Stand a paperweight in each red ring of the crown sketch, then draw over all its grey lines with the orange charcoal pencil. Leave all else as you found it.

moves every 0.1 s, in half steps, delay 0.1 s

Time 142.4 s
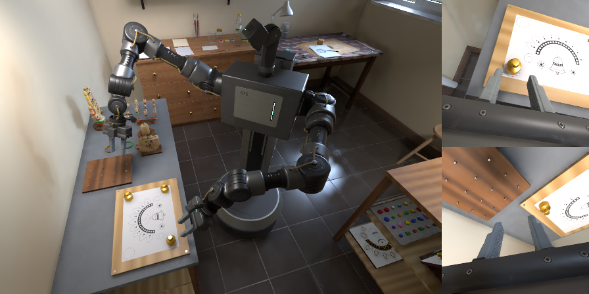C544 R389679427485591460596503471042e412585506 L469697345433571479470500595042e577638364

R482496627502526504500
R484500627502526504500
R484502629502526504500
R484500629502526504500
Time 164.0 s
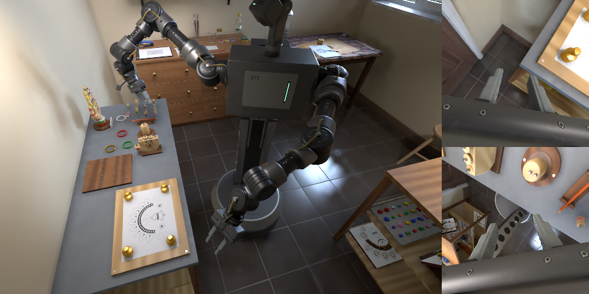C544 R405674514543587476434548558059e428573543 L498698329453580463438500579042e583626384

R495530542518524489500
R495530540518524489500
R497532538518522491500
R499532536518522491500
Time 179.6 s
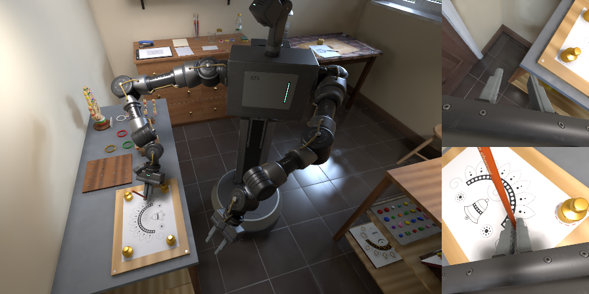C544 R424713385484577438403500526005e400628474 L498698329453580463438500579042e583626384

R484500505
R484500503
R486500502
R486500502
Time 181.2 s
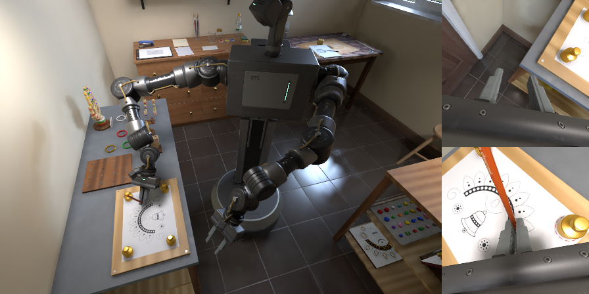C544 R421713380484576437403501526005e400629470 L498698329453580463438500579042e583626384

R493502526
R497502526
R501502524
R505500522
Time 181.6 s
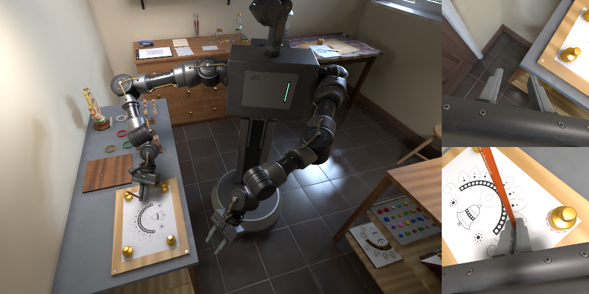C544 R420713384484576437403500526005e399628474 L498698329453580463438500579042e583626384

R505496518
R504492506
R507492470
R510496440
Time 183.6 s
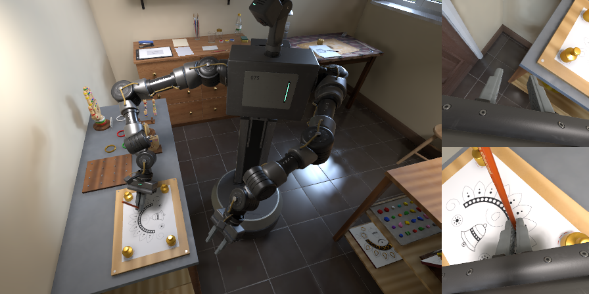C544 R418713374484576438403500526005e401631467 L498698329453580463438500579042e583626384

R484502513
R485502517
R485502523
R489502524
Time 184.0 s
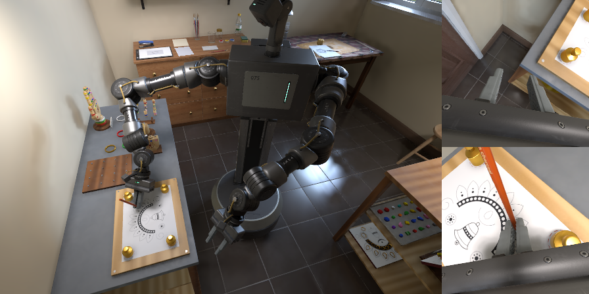C544 R416713376484576438403500526005e400630470 L498698329453580463438500579042e583626384

R493502524
R497502524
hold
R504502508
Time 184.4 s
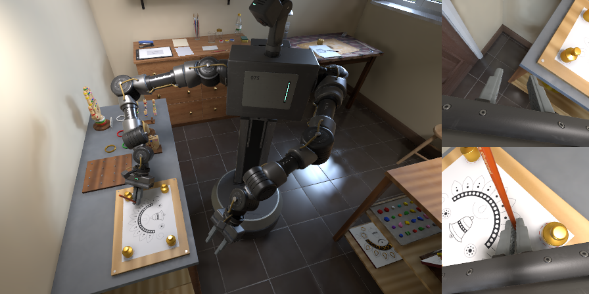C544 R415713380484576437403500526005e400628473 L498698329453580463438500579042e583626384

R508502502
R514502502
R518502499
R520500499
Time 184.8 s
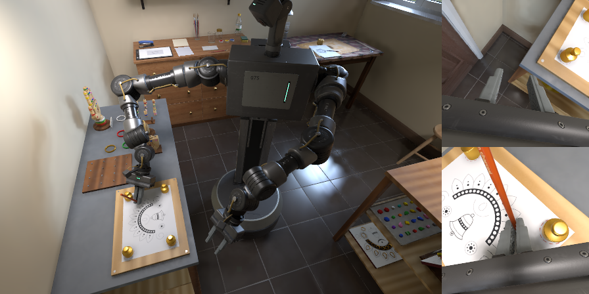C544 R416713381483576438403500526005e400628474 L498698329453580463438500579042e583626384

R520500497
R518500495e502500488
Re502496488
hold
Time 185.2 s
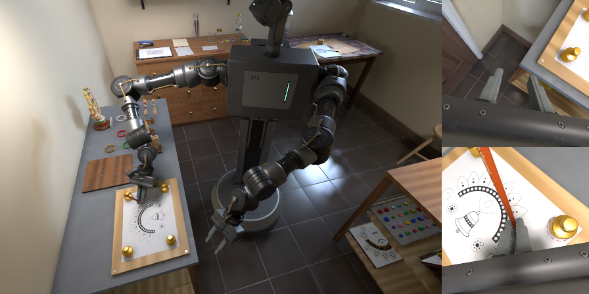C544 R419713381483577438403500526005e400629472 L498698329453580463438500579042e583626384

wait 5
R502502498
hold
hold
hold
R502498498
R504494494
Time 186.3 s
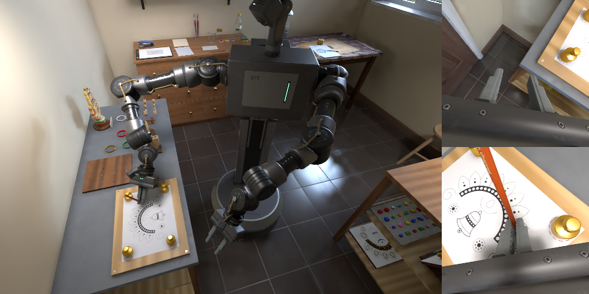C544 R419713380483577438403500526005e400628471 L498698329453580463438500579042e583626384

R499492472
R490496454
R489502462
R491508484
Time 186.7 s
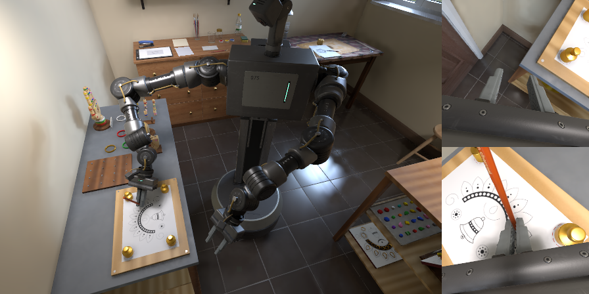C544 R419712376484577438403500526005e401629468 L498698329453580463438500579042e583626384

R490506502
R486502506
R486498506
R492494498
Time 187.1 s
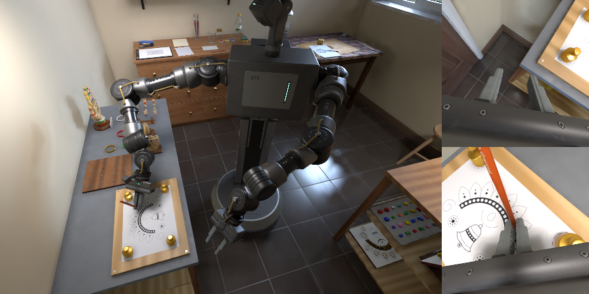C544 R417713374484576438403500526005e401630468 L498698329453580463438500579042e583626384

R509492472
R522496447
R521502455
R507508480
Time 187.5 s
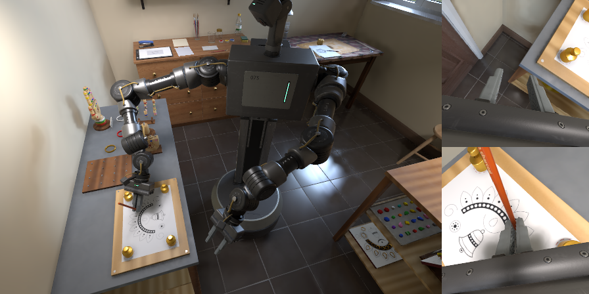C544 R418712368484577438403500526005e402632462 L498698329453580463438500579042e583626384

R492506500
R488502506
R484502507
R486502502
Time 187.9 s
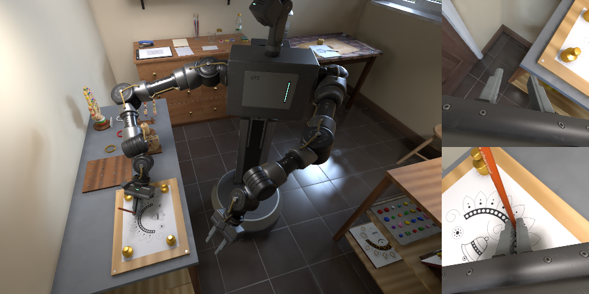C544 R418713367484576438403500526005e402632462 L498698329453580463438500579042e583626384

R484502503
R482502507
R482502509
R482502513
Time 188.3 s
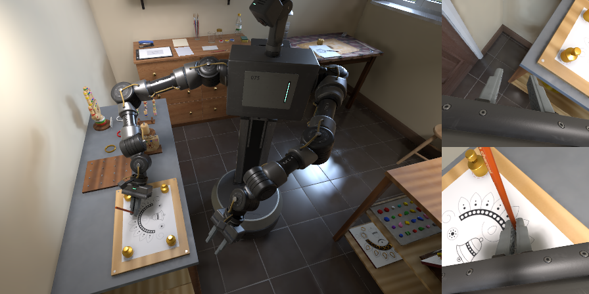C544 R414713368484576438403500526005e402631464 L498698329453580463438500579042e583626384

R484502515
R485502519
R487502520
R489502520
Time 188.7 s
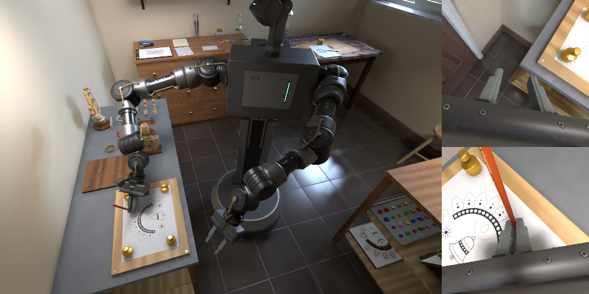C544 R412713370484576438403500526005e401630466 L498698329453580463438500579042e583626384

R494502514
R502502508
R510502504
R516502505
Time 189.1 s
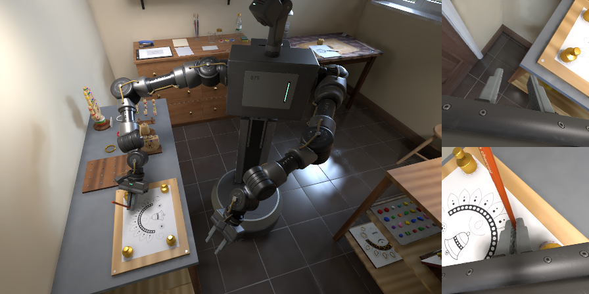C544 R410713373483576437403500526005e400629469 L498698329453580463438500579042e583626384

R520502505
R522502505
R522502501
R522502499
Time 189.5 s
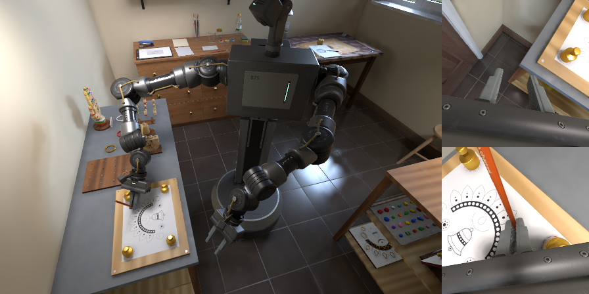C544 R413713374483576438403500526005e400630469 L498698329453580463438500579042e583626384

R520502497
R518502495
R514498496
R510494492
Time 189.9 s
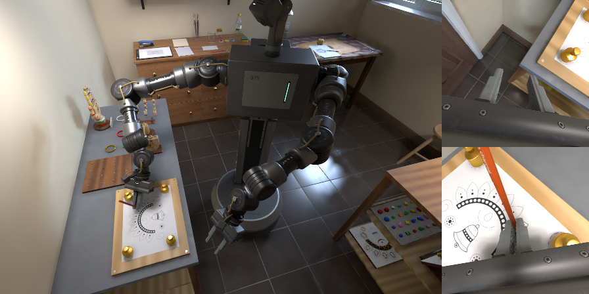C544 R417713374483577438403500526005e401630468 L498698329453580463438500579042e583626384

R499492472
R488494450
R484498439
R482500441e513506456
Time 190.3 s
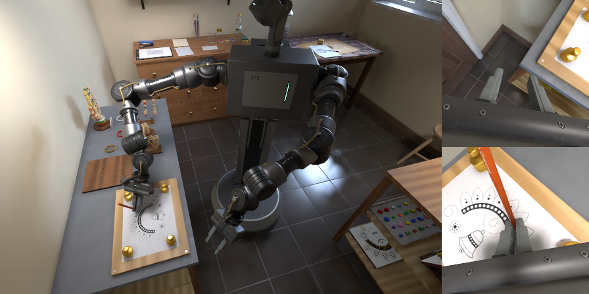C544 R417712369484577438403500526005e402631464 L498698329453580463438500579042e583626384

R487504462
R492506486
R490506502
R486502506
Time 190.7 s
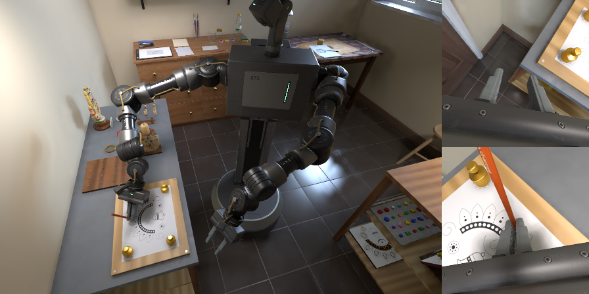C544 R414713361484577438403500526005e404633458 L498698329453580463438500579042e583626384

R482502509
R482502511
R480502515
R483502517
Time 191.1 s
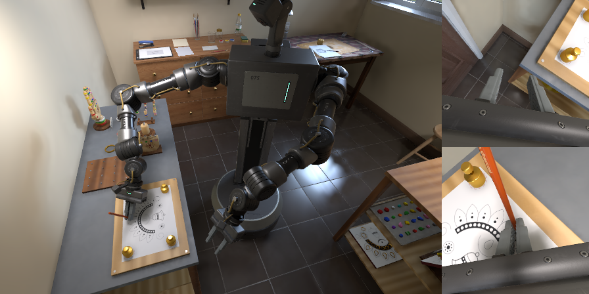C544 R411713362484576438403501526005e403632460 L498698329453580463438500579042e583626384

R490502514
R500502508
R508502508
R512502510
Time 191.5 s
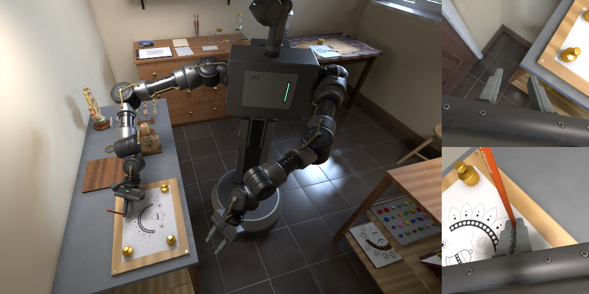C544 R409713365483576437403500526005e402631463 L498698329453580463438500579042e583626384

R518502511
R520502513
R522502509
R522502507
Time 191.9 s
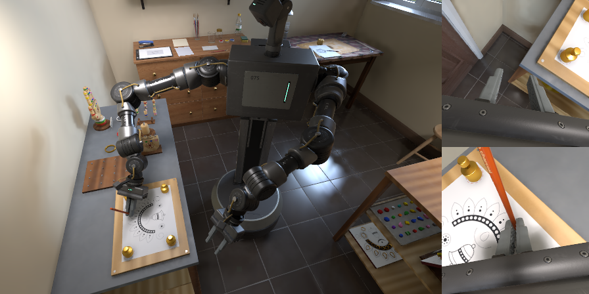C544 R412713367483576438403500526005e402631463 L498698329453580463438500579042e583626384

R522502501
R522502499
R518498497
R510494496
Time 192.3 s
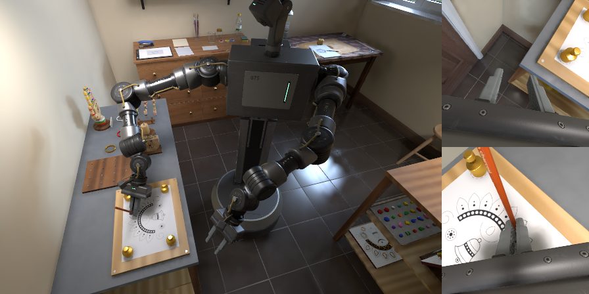C544 R415713368483576438403500526005e402632463 L498698329453580463438500579042e583626384

R489492476
R475494459
R479502465
R495508482
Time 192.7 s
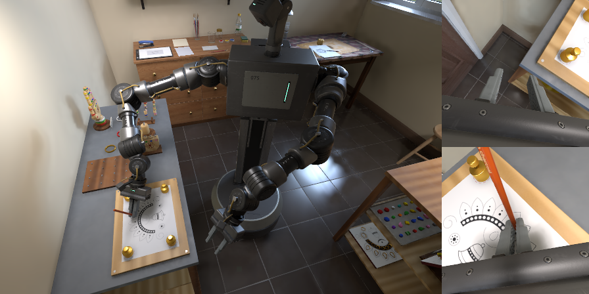C544 R414712364484577438403500526005e403632460 L498698329453580463438500579042e583626384

R508506496
R516502499
R520502499
R520502499
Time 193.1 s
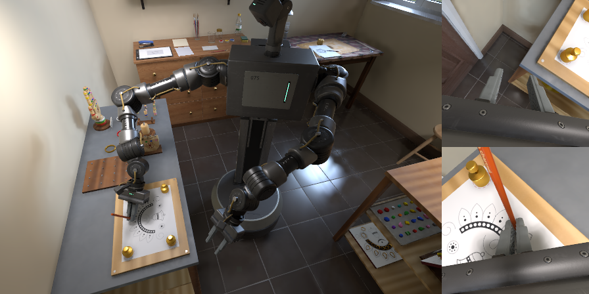C544 R415713361483576438403500526005e404634458 L498698329453580463438500579042e583626384

R522502499
R522502499
hold
R506502500
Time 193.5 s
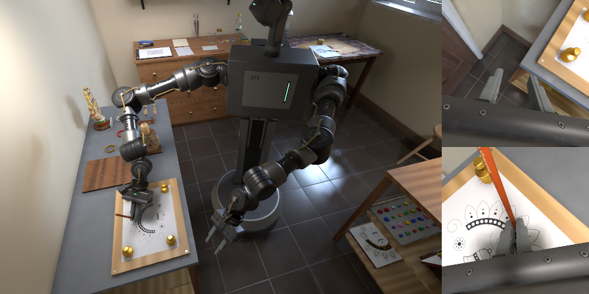C544 R418713361483576438403500526005e404634457 L498698329453580463438500579042e583626384

hold
hold
R504498500
R498494496
R465492481
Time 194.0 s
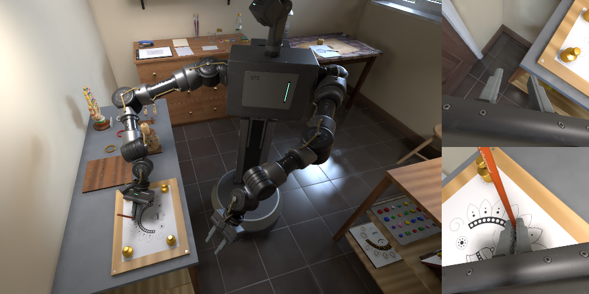C544 R419713361484577438403500526005e404634457 L498698329453580463438500579042e583626384

R433496468e502490488
R441502472
R475508485
R504506494
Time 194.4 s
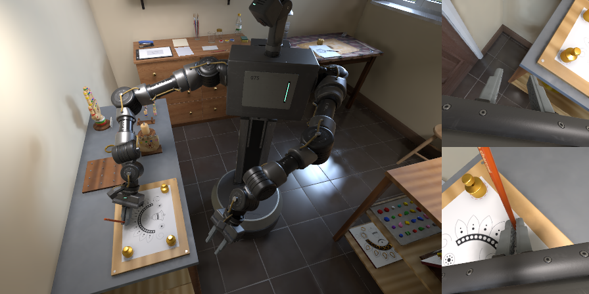C544 R409713356484577438403500526005e405633455 L498698329453580463438500579042e583626384

R512502496
R514502496
R512502494
R514502494
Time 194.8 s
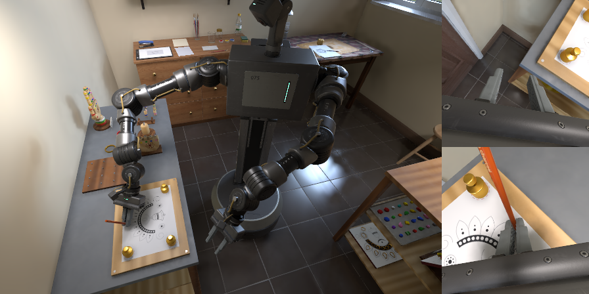C544 R411713355483576438403500526005e405634454 L498698329453580463438500579042e583626384

R516502495
R516502495
R518502497
R518502499
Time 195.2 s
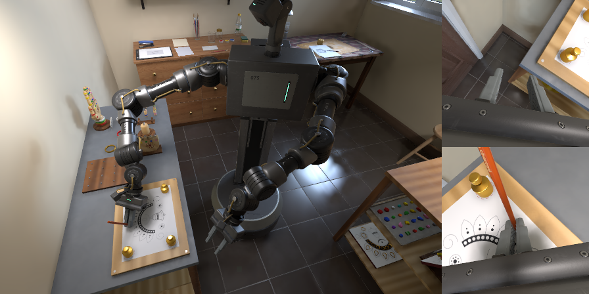C544 R414713355483576438403500526005e406634453 L498698329453580463438500579042e583626384

R520502501
R522502505
R522502507
R518502507
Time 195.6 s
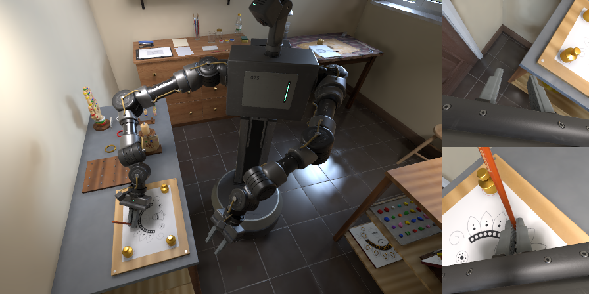C544 R418713355483576438403500526005e406635453 L498698329453580463438500579042e583626384

R518502507
R514498504
R504494502
R462492497
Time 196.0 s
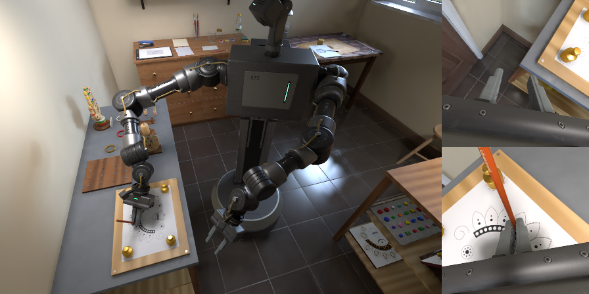C544 R420713356484577438403500526005e406635453 L498698329453580463438500579042e583626384

R424494495
R432502498
R472508505
R500506512
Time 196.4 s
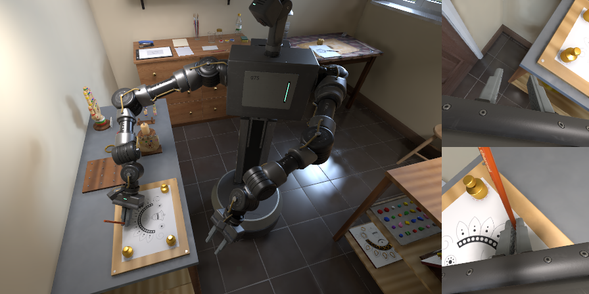C544 R410713356484577438403501526005e405634455 L498698329453580463438500579042e583626384

R511502516
R513502520
R513502518
R515502516
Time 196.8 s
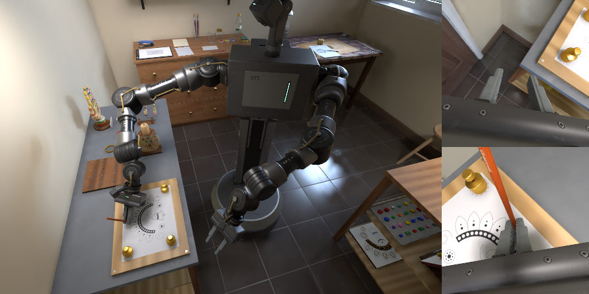C544 R411713359483576438403500526005e404634457 L498698329453580463438500579042e583626384

R516502513
R520502511
R522502507
R518498503
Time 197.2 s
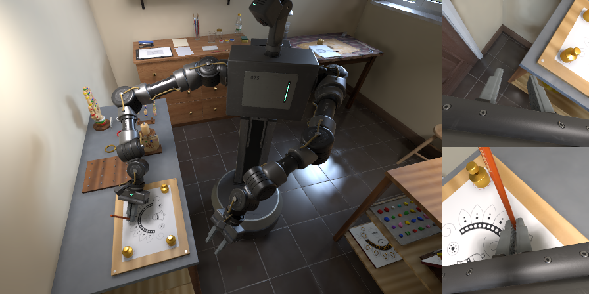C544 R415713361483576438403500526005e404634458 L498698329453580463438500579042e583626384

R516494501
R532492497e502494488
R548494496
R540502495
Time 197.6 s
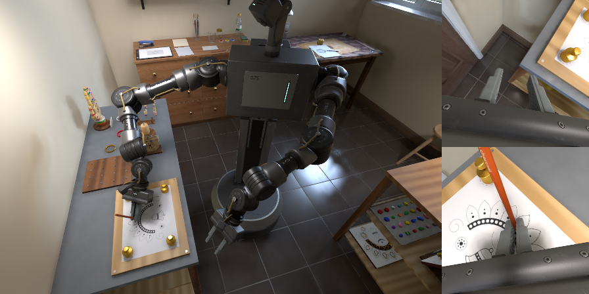C544 R419713361484576438403500526005e404633458 L498698329453580463438500579042e583626384

R520508493
R508506492
R508502492
R514502494
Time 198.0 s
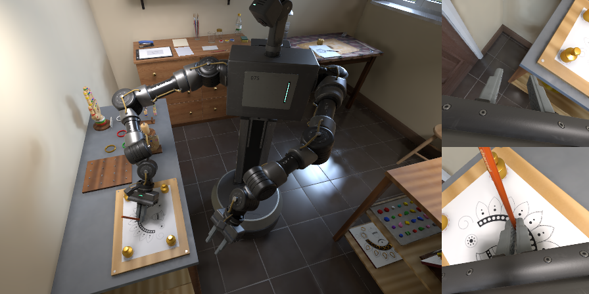C544 R424713360484577438403500526005e405634455 L498698329453580463438500579042e583626384

R518502495
R518502499
R518502503
R514502508
